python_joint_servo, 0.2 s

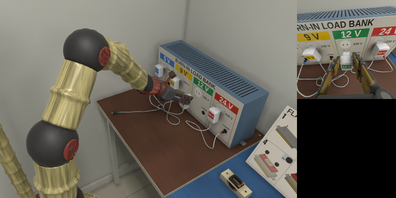R joints -23 10 26 102 -107 28 -49, 731 161 172, 81 -15 -56, -19 -98 -2, 42. Torso joints 151. Base. Camera -22 -417 883, 53 59 -62, 75 -66 1
arm.servo_j([-0.399, 0.174, 0.450, 1.782, -1.870, 0.490, -0.858])
arm.gripper.move(0.042)
torso.move(0.151)
base.move(0.000, 0.000, 0.000)

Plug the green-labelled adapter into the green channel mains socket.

arm.servo_j([-0.382, 0.195, 0.444, 1.759, -1.885, 0.471, -0.880])
arm.gripper.move(0.030)
